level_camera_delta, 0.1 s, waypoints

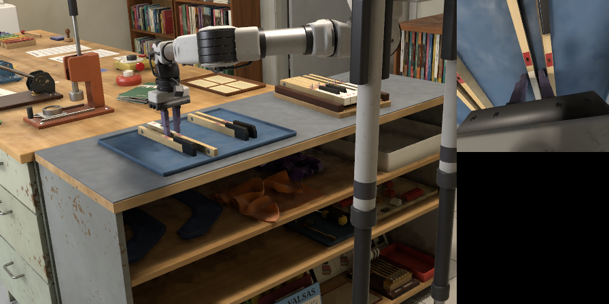R -192 539 1709, 0 100 0, -79 0 -61, 24. Camera 573, -2 34 94, 100 5 0

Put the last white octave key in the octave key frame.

R500502499500500500500
